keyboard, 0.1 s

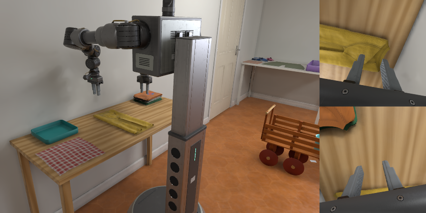R -104 540 1718, 1 100 -1, 87 -1 -50, 39. L -418 494 1512, 3 100 4, -78 0 62, 33. Base. Camera 692, 1 36 93, 100 -3 0

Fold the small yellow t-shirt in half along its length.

R> f3 L> f4
